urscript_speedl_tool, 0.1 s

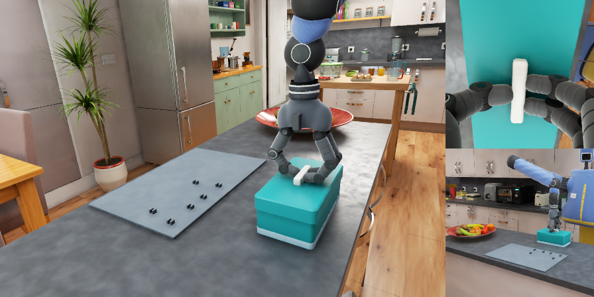R 161 292 586, 2 100 -2, 84 -3 -54, 10, tips 0 -18 158, 15 14 160, -15 14 160. Base. Camera 387, -2 34 94, 100 6 0

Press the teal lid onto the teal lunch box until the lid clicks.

speedl(in_tool([0.001, -0.003, 0.031, 0.00, 0.00, 0.00]), a=5)
rq_move(255)
set_thumb([0.000, 0.000, 0.000])
set_index([0.000, 0.000, 0.000])
set_middle([0.000, 0.000, 0.000])
set_base([0.000, 0.000, 0.00])
